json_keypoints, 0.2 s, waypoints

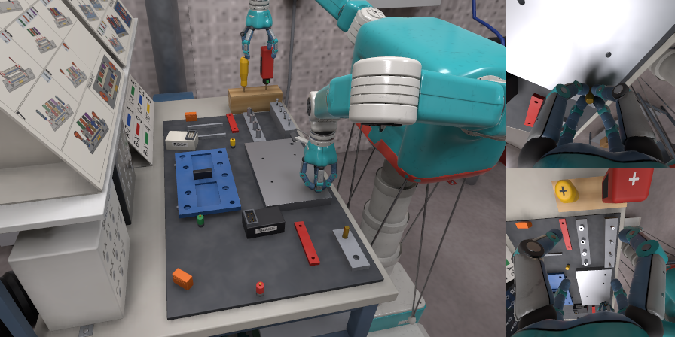R 369 -345 247, 0 0 -100, -65 76 0, 100, tips 0 -57 123, 57 0 123, 0 57 123, -57 0 123. L 314 111 52, 0 9 -100, -27 -96 -9, 11, tips 0 11 122, 12 0 122, 0 -13 123, -12 0 122. Base. Camera 625 780 636, -17 -79 -60, -98 21 1
{"right": {"points": [369.0, -345.2, 367.4, 407.8, -390.4, 247.2, 329.3, -299.5, 247.6], "thumb": [0.0, -56.9, 123.2], "index": [56.7, 0.0, 122.9], "middle": [0.0, 56.7, 122.9], "ring": [-56.7, 0.0, 122.9]}, "left": {"points": [314.3, 100.7, 171.1, 309.9, 96.6, 50.2, 318.2, 126.3, 52.9], "thumb": [0.0, 11.2, 121.8], "index": [12.2, 0.0, 122.5], "middle": [0.0, -13.1, 122.8], "ring": [-12.1, 0.0, 122.5]}, "base": [0.0, 0.0, 0.000]}

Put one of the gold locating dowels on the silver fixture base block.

{"right": {"points": [369.2, -360.5, 388.1, 408.2, -406.2, 267.9, 329.3, -314.9, 268.2], "thumb": [0.0, -57.1, 123.2], "index": [56.3, 0.0, 123.7], "middle": [0.0, 56.4, 123.6], "ring": [-56.3, 0.0, 123.7]}, "left": {"points": [313.8, 103.5, 190.8, 308.3, 95.5, 69.6, 318.8, 133.0, 73.0], "thumb": [0.0, 16.2, 122.9], "index": [17.2, 0.0, 122.5], "middle": [0.0, -18.1, 122.8], "ring": [-17.1, 0.0, 122.5]}, "base": [0.1, 0.0, 0.000]}
